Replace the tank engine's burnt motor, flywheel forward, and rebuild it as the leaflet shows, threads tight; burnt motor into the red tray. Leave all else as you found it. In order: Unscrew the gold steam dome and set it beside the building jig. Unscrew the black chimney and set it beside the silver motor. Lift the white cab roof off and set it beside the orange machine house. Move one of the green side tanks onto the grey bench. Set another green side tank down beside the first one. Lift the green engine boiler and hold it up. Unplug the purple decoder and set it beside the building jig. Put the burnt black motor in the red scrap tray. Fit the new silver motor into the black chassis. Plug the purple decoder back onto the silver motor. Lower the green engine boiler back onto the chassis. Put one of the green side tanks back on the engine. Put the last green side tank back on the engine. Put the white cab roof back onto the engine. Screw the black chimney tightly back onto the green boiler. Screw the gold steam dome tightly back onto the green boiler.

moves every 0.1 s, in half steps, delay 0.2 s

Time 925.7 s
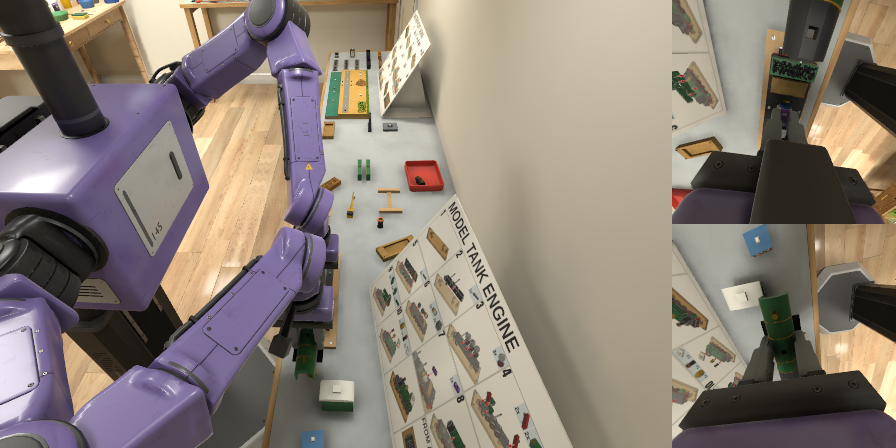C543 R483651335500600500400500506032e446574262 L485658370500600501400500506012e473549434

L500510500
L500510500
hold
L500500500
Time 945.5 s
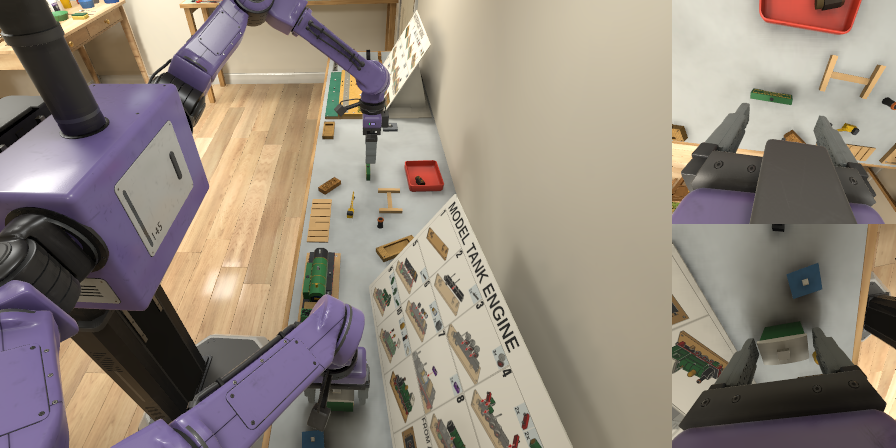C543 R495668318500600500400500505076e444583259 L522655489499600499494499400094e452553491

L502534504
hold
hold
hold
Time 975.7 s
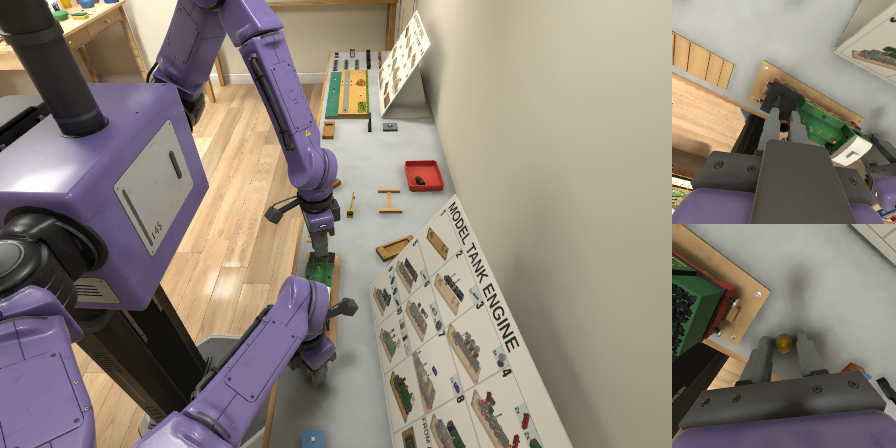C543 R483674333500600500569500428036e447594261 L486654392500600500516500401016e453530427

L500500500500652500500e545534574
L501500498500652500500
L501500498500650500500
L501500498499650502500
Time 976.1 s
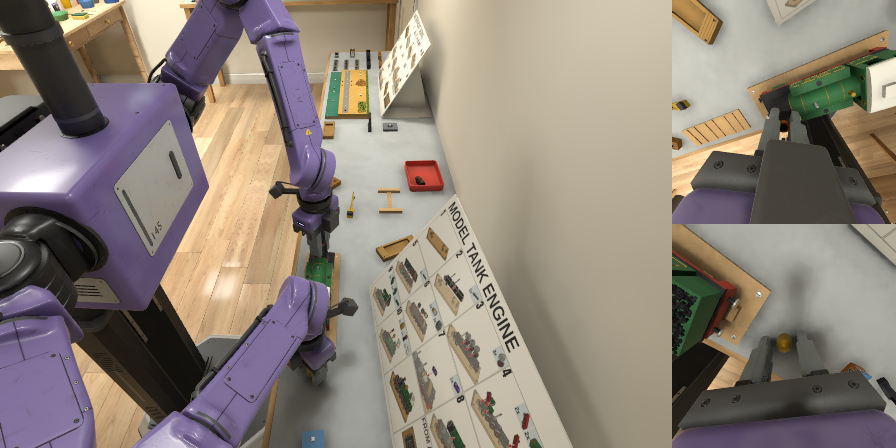C543 R483674333500600500569500428036e447594261 L486654392500600501432501426016e460534438

L498500499500652500500e538554567
L498500499500652500500
L498500499500652500500
L498500499499652502500e528560553
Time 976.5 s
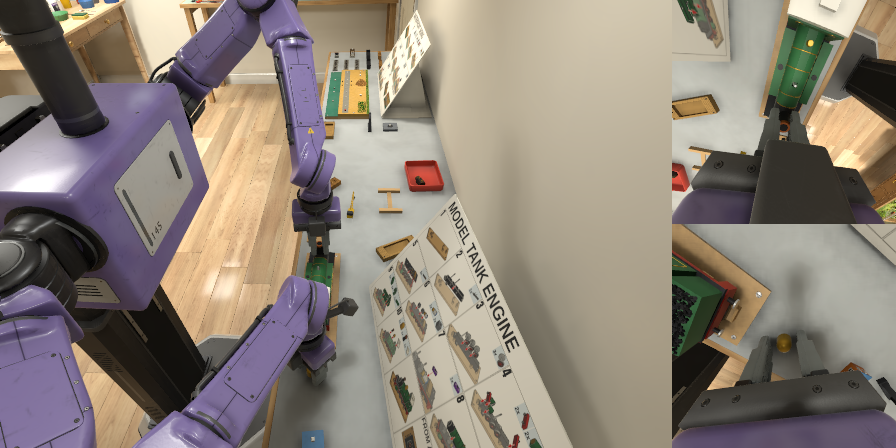C543 R483674333500600500569500428036e447594261 L486654392501600501400501507016e467541450

L498500499499652502500
L498500499499652502500e523562545
L498500499500652500500
L498502499500652500500e515556534
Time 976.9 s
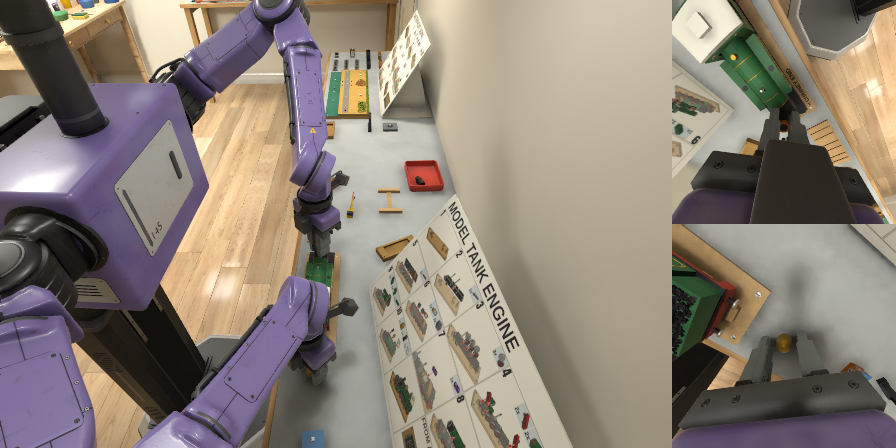C543 R483674333500600500569500428036e447594261 L486654392500600500452500588016e473553461

L500502500500652500500
L498502499499652502500e511554529
L498502499499652502500
L498502499499652502500e509552524
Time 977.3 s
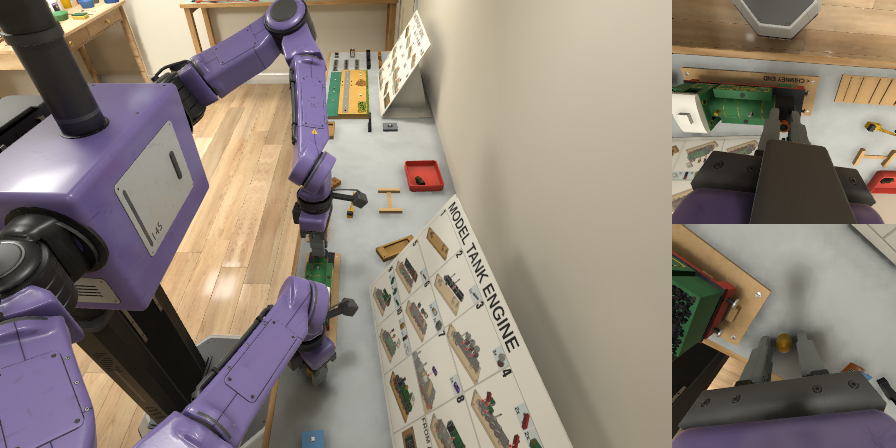C543 R483675333500600500569500428036e447594261 L486654392501600500528499596016e475560465

L500502500500644500500
L500502500500602500500
hold
hold
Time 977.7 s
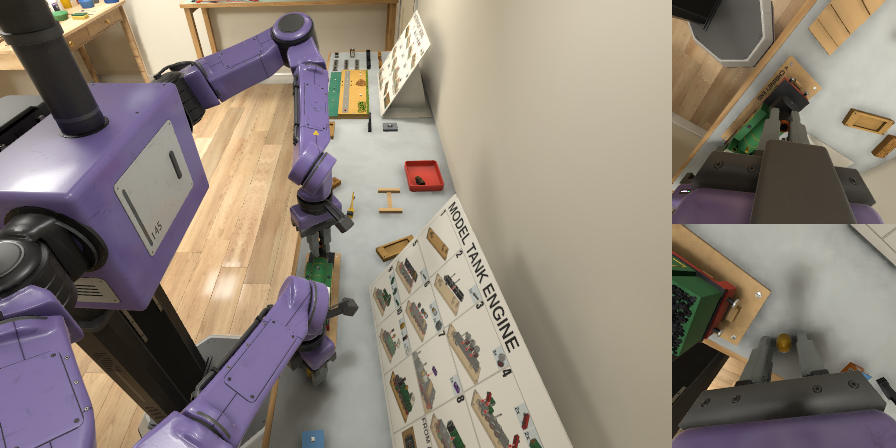C543 R483674333500600500569500428036e447594261 L486654392501600500594499534016e477570470

L500502500500504500500
hold
hold
hold
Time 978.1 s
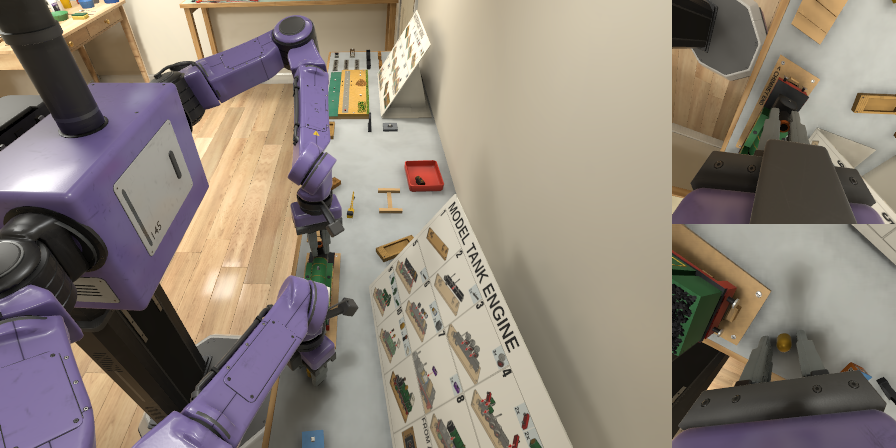C543 R483674333500600500569500428036e447594261 L486654391501600500596499527016e477570470

L500502500500476500514
L500502500500446500510e498490499
L500500500500408500500
L498498499500380500500
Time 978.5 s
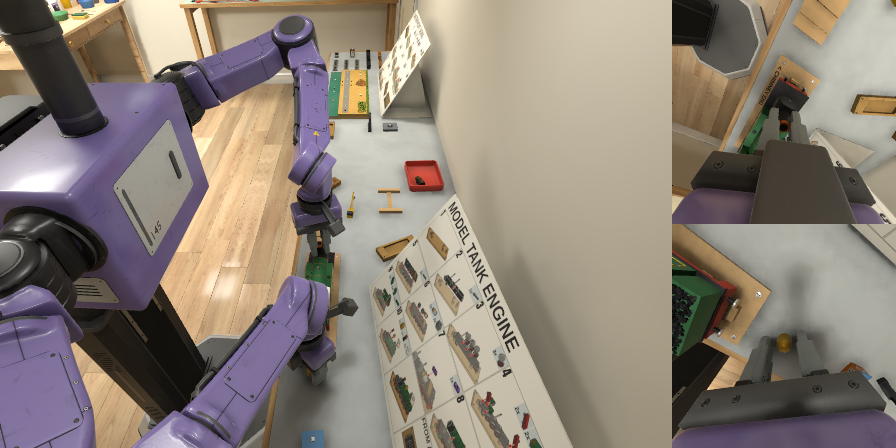C543 R483674333500600500569500428036e447594261 L486654392501600500595499533030e477570470

L498498499500362500500e494460483
L498500499500354500500
L500500500500352500500
L502500501500352500500e488450472
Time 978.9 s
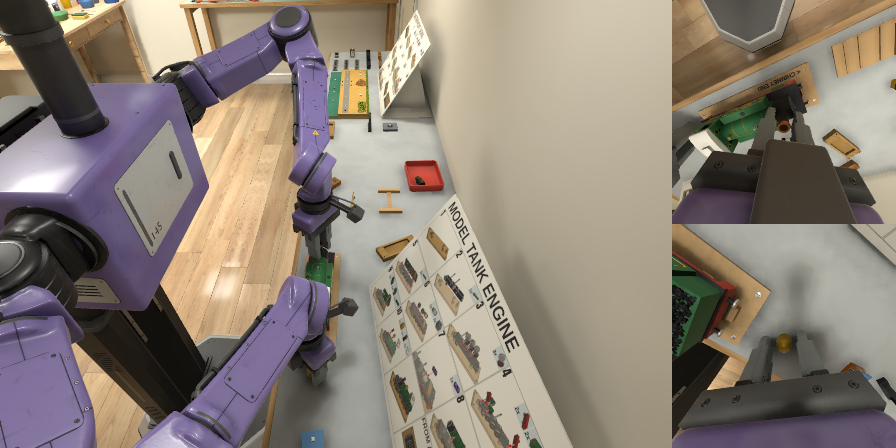C543 R483674333500600500569500428036e447594261 L486654391500600500552500585026e476565467

L500498500500352500500
L500498500500354500500e486450469
L500498500500354500500
L500500500500354500500e482450460
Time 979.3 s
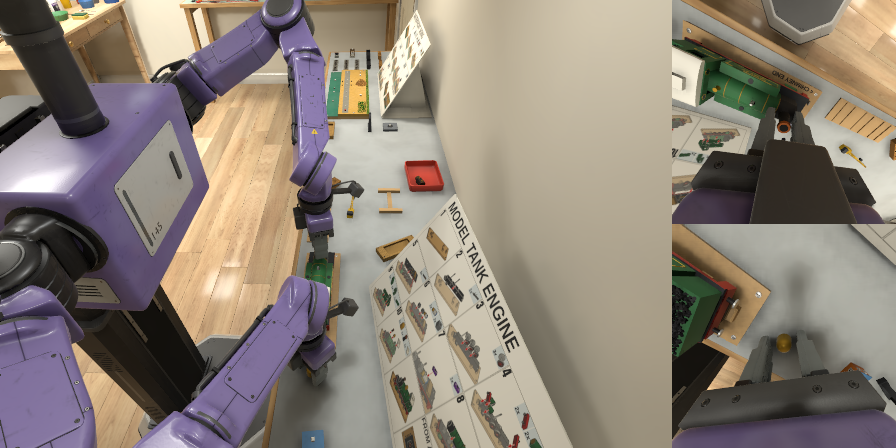C543 R483675333500600500569500428036e447594261 L486654391500600500468500595026e474557463

L500500500500352500500
L500500500500352500500e475450451
L500498500500352500500
L500498500500352500500
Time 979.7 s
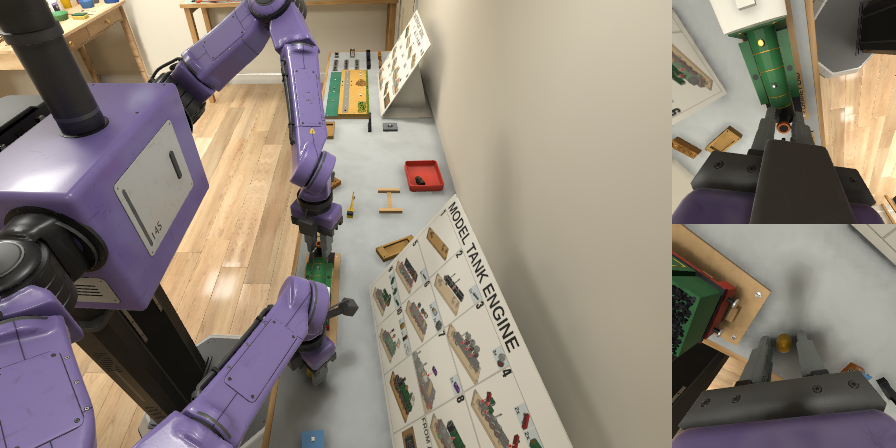C543 R483675333500600500569500428036e447594261 L486654391500600500407500537026e471548456

L500498500500354500500e467452437
L500500500500354500500
L500500500500354500500
L502500501500352500500
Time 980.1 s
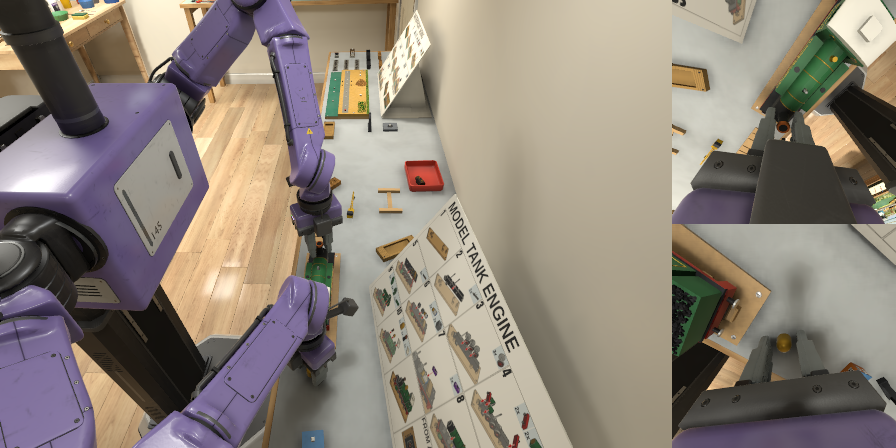C543 R483674333500600500569500428036e447594261 L486654391500600500412500453026e465539446

L502498501500352500500e461472436
L502498501500354500500
L500500500500354500500
L500500500500354500500
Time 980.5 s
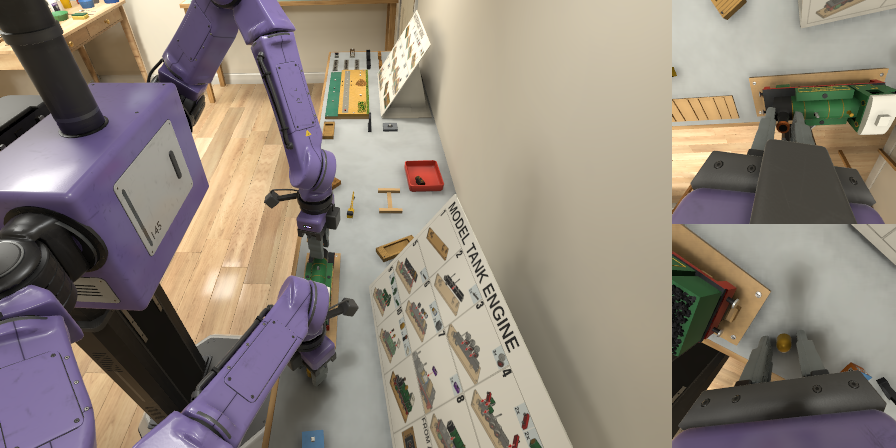C543 R483675333500600500569500428036e447594261 L486654392500600501480501402026e458532434

L500500500498354499500
L500498500498354499500e466494451
L500500500498354499500e477498468
L500500500500362500500e493500489
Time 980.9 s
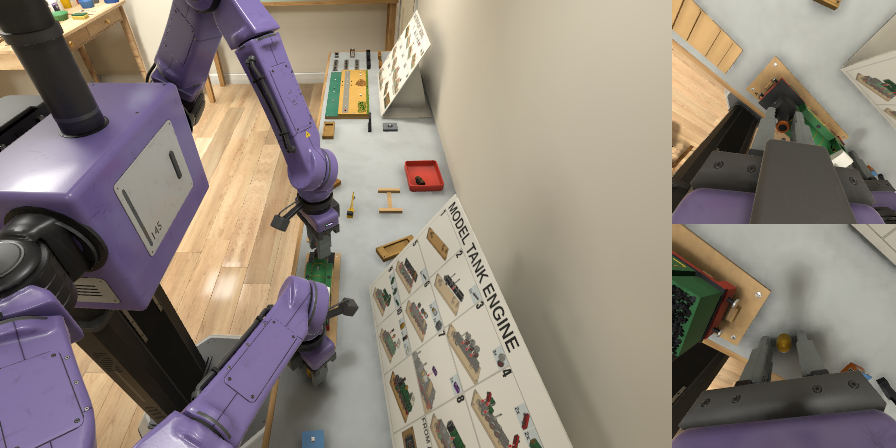C543 R483675333500600500569500428036e447594261 L486654392500600501561500421026e452529423

L502500501500402500500
L500500500500448500500
L500500500
hold
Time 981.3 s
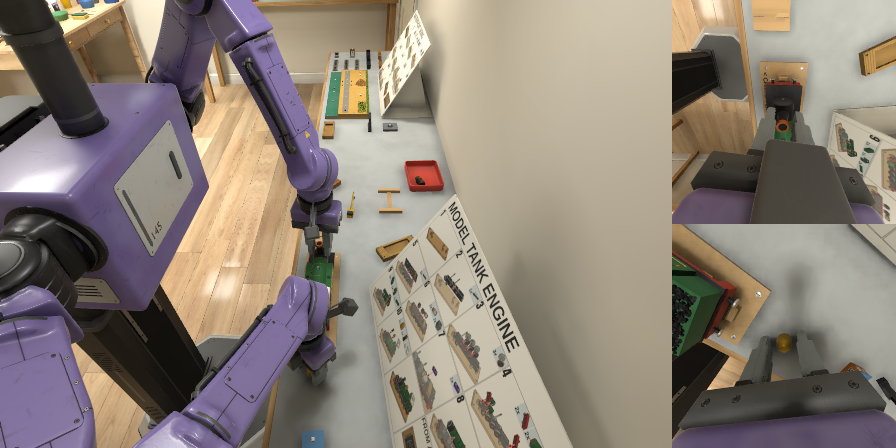C543 R483674333500600500569500428036e447594261 L486654392500600501598500482026e449529419

hold
hold
L500500500500534500474
L500500500500572500500
L500500500500610500500e533506551
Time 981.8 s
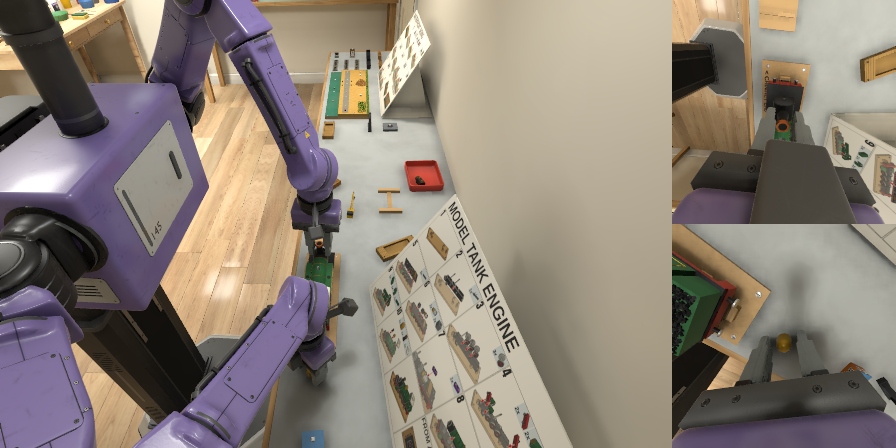C543 R483674333500600500569500428036e447594261 L486654391500600501599500485026e449529419

L500500500499634502500
L500500500499646502500
L500500500499650502500
L500500500500650500500e544526569
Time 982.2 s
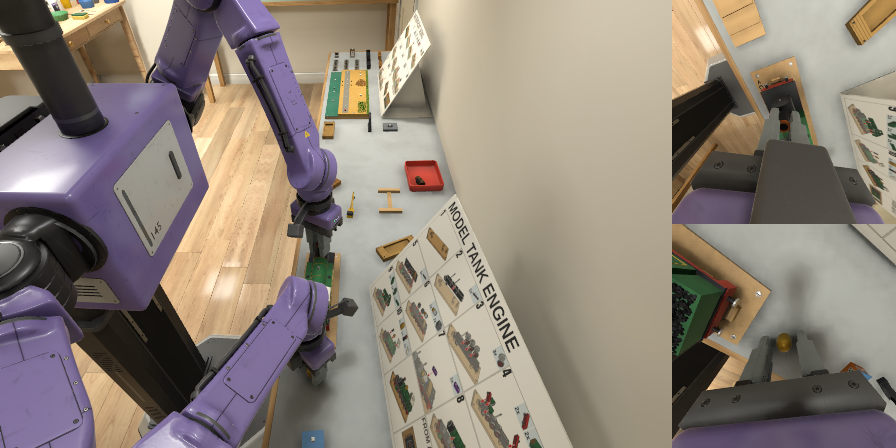C543 R483674333500600500569500428036e447594261 L486654392501600501578500437016e453530426

L500500500500652500500
L500500500500652500500
L500500500500652500500e543544570
L500500500500650500500
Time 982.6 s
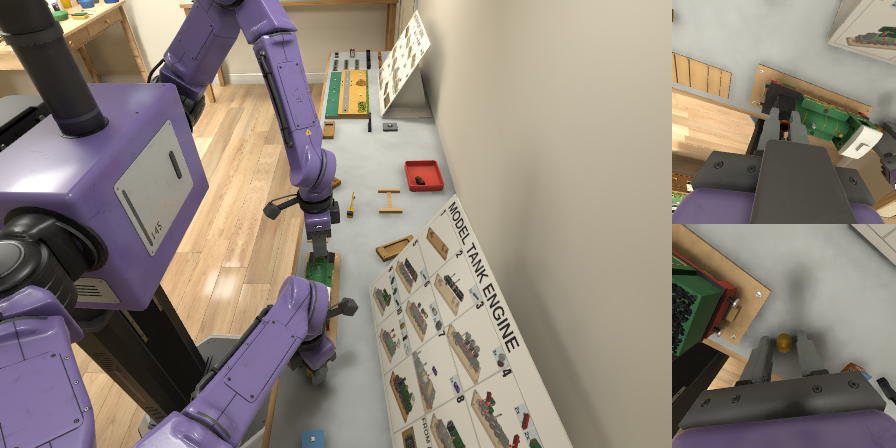C543 R483674333500600500569500428036e447594261 L486654392500600500500500400016e460534438

L501500498500650500500e539554568
L501500498500652500500
L499500497500652500500e533560560
L499502497500652500500
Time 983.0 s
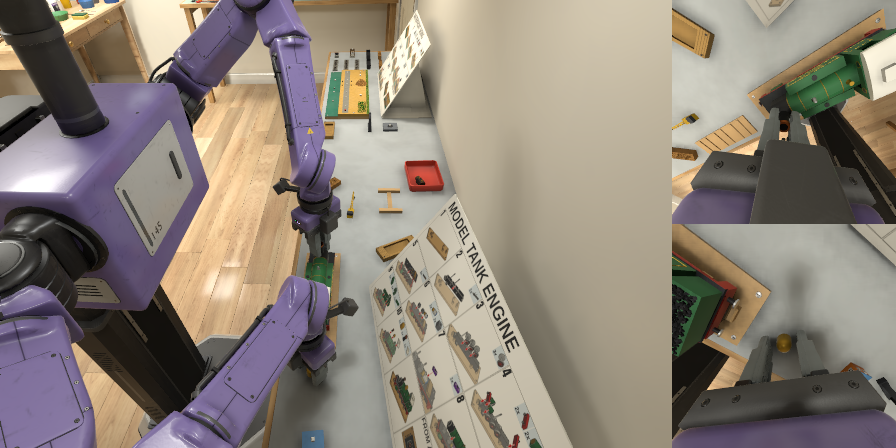C543 R483674333500600500569500428036e447594261 L486654392500600500422500438016e467541449

L499502497499652502500
L499502497499652502500e523558545
L498502499499652502500
L498502499499652502500e518558538
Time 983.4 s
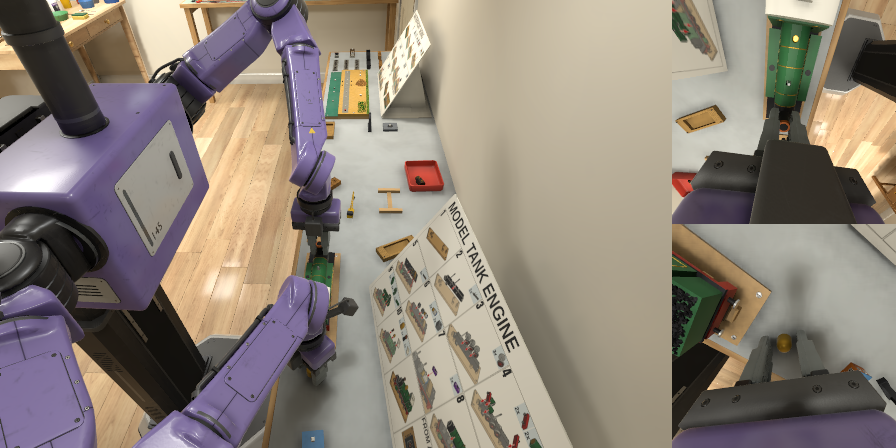C543 R483674333500600500569500428036e447594261 L487654392501600501403501523016e472550458

L498502499500652500500
L498502499500652500500e512554528
L498502499500652500500
L498502499500652500500e508552526
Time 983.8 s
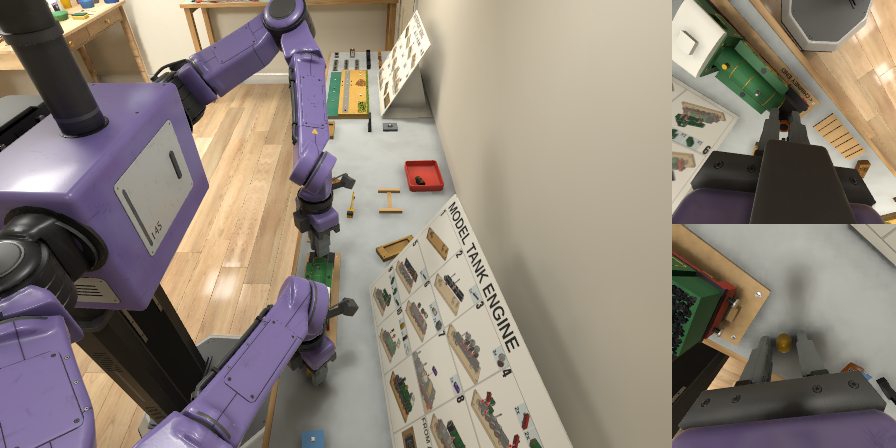C543 R483674333500600500569500428036e447594261 L487654392501600500467500595016e475562466

L498502499500644500500
L497502501500602500500
hold
L497502501502518501500
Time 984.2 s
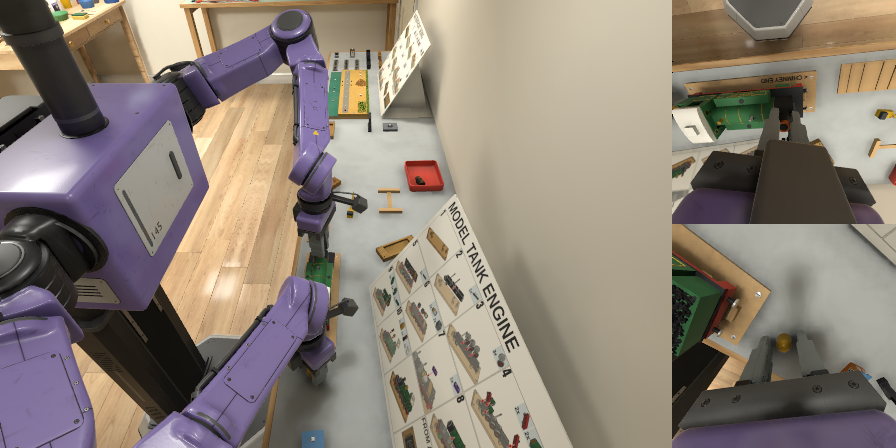C543 R483674333500600500569500428036e447594261 L487654391501600500543500590016e476568469

hold
hold
hold
L497502501500476500514
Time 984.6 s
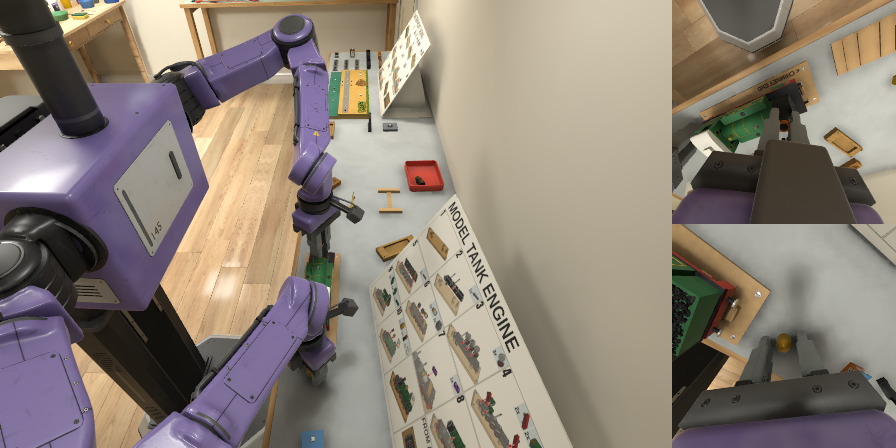C543 R483675333500600500569500428036e447594261 L487654391501600500563499578016e477570470

L497502501500448500510e499490497
L497502501500410500500
L500500500500382500500
L500498500500364500500e493460480
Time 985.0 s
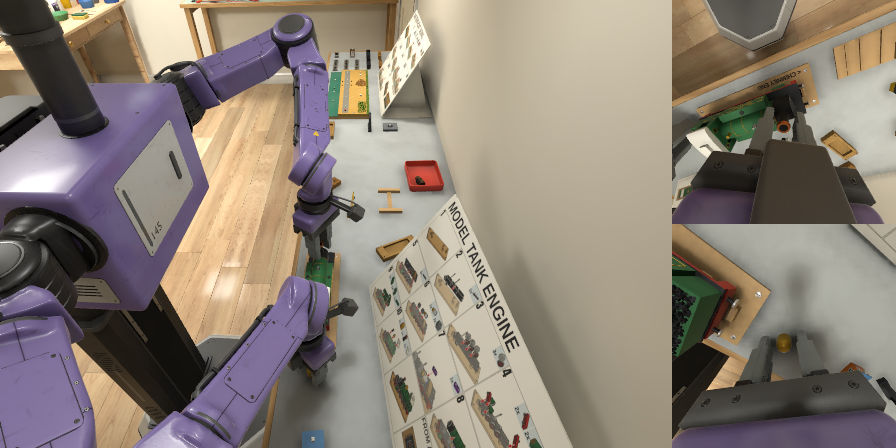C543 R483675333500600500569500428036e447594261 L486654392501600500554499584026e476569469

L500498500500358500500
L500498500500356500500
L500500500500356500500e489452471
L500500500500356500500
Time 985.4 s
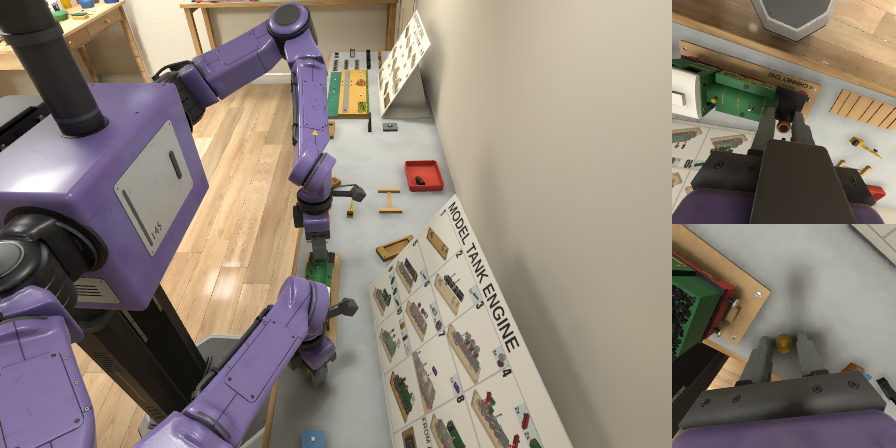C543 R483675333500600500569500428036e447594261 L486654391500600500484500599026e475563466

L500500500500356500500e486454469
L500498500500356500500
L500498500500356500500e481452461
L500498500500356500500
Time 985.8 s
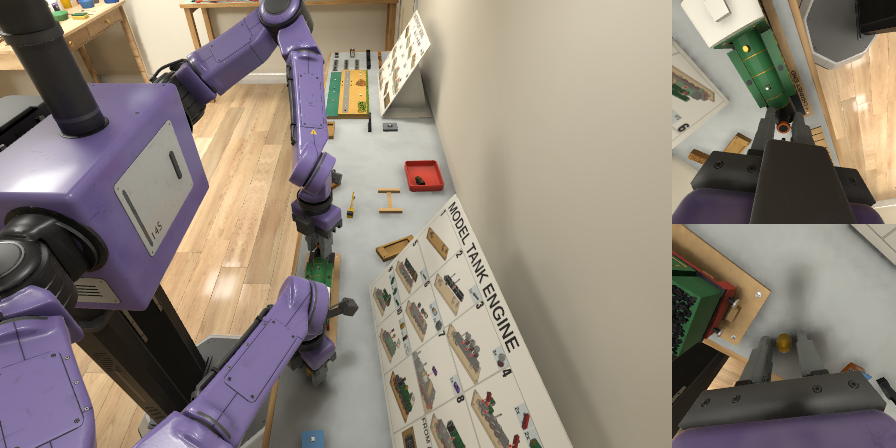C543 R483674333500600500569500428036e447594261 L486654392500600500415500553026e473554461

L500500500500356500500e477450452
L500500500500356500500
L500500500500356500500
L500498500500356500500e466454442
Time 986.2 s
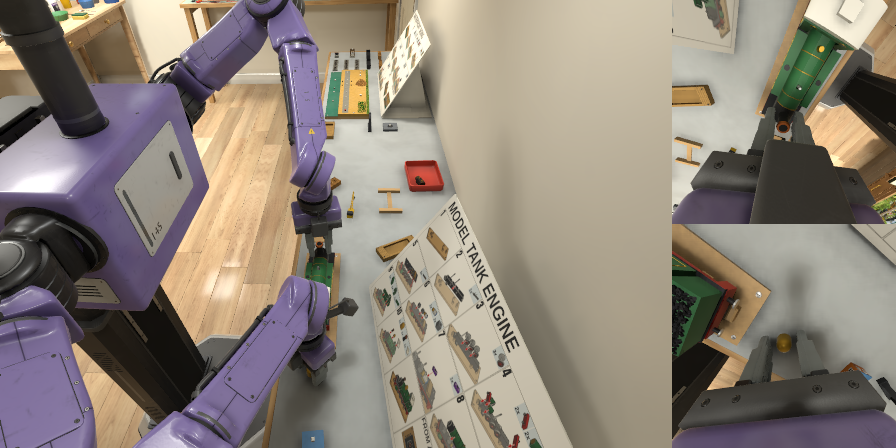C543 R483674333500600500569500428036e447594261 L486654392500600500404501471026e470545454

L500498500500356500500
L500498500500356500500
L500500500500356500500e461466434
L501500498498356499500
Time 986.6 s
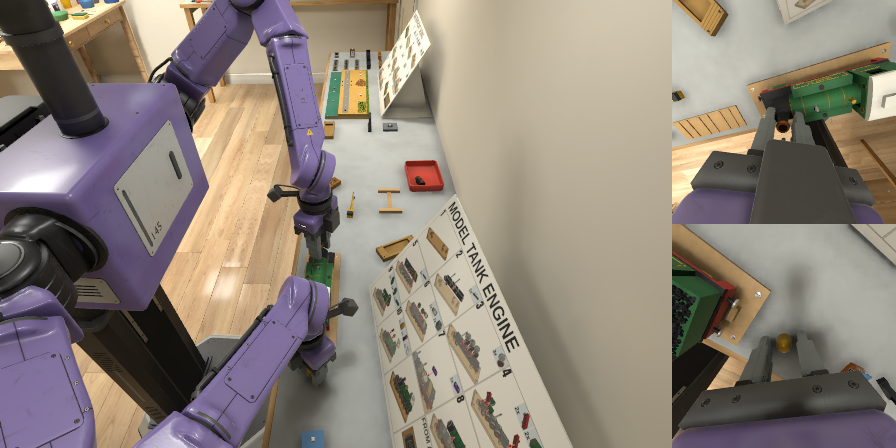C543 R483675333500600500569500428036e447594261 L486654392500600501469501405026e462535440

L500500500498356499500
L502500501500356500500e461480439
L502498501500364500500
L503498499500404500500
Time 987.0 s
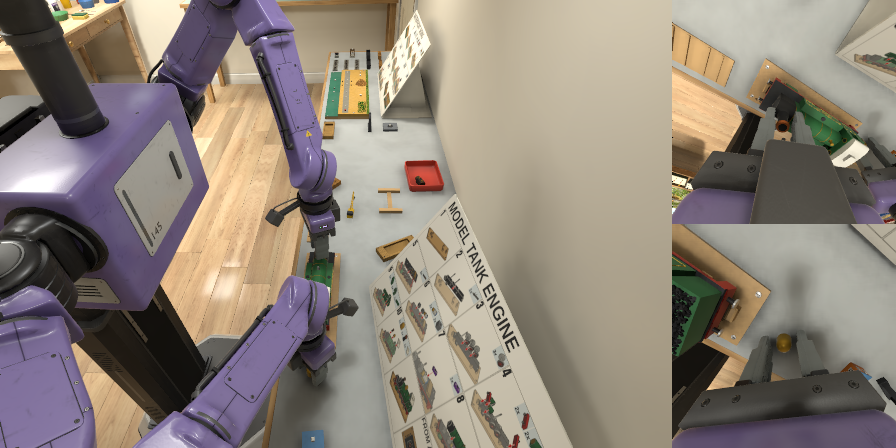C543 R483675333500600500569500428036e447594261 L486654391500600500542500409026e457532432

L500500500
hold
L499500502500498500500
hold
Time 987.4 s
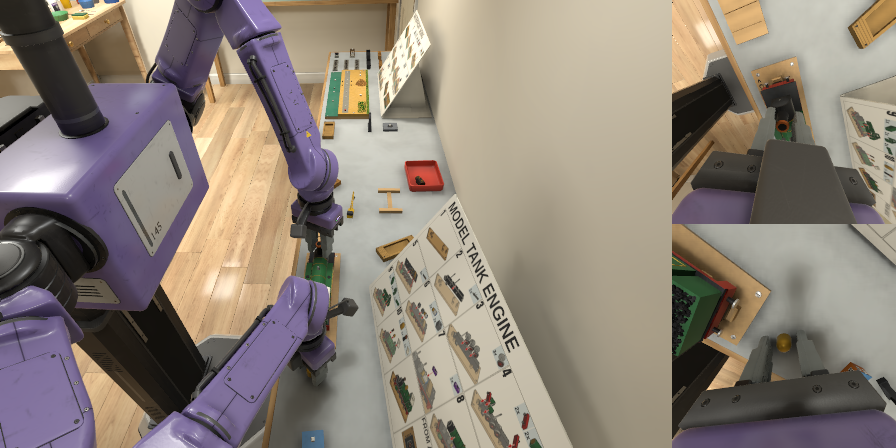C543 R483675333500600500569500428036e447594261 L486654391500600500587500451026e452530424

hold
L498500499500540500474
L500500500500582500500e525508537
L500500500500620500500
